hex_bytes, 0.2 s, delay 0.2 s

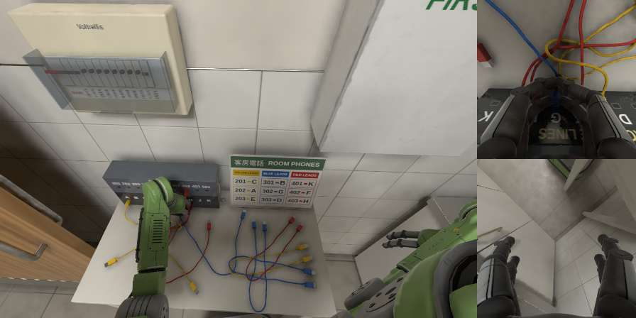R 534 670 192, 0 100 0, -72 0 69, 126, tips 18 -74 147, 18 74 147, -18 74 147, -18 -74 147. L -237 769 405, 2 96 28, -100 0 5, 0, tips 18 4 145, 18 -6 146, -18 -12 146, -18 12 146. Base. Camera 1651, 0 75 66, 100 0 0

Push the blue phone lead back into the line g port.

8047FE7FE8008008000008008008008008008008008008008008008008078037FE8057F17FFFF3800800800800800800800800800800800800800800800
